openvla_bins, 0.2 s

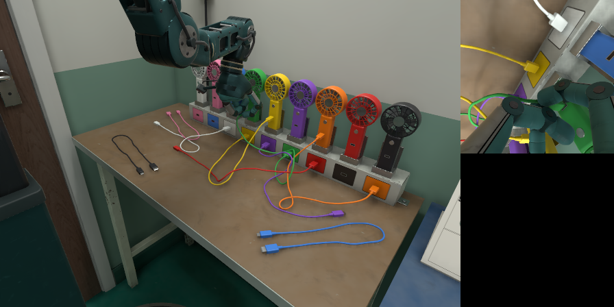R 38 -104 856, 27 66 70, 63 -67 39, 16, tips 0 30 105, 8 5 133, -8 5 132. Base. Camera 439, 1 -86 -50

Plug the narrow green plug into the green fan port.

131 125 130 128 128 128 1 128 128 128 128 128 128 128 128 128 128 128 128
